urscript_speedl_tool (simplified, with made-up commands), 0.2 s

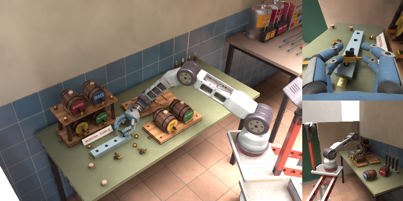R -168 1260 1288, -55 32 -77, -81 -1 58, 41, tips 18 -29 147, 18 29 146, -18 32 147, -18 -31 147. Base. Camera 1329, 0 63 78, 100 0 0

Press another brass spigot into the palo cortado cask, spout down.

speedl(in_tool([-0.026, 0.001, 0.007, 0.00, 0.00, 0.00]), a=5)
rq_move(171)
set_thumb([0.000, 0.000, 0.000])
set_index([0.000, 0.000, 0.000])
set_middle([0.000, -0.005, -0.005])
set_ring([0.000, 0.000, -0.005])
set_base([0.000, 0.000, 0.00])
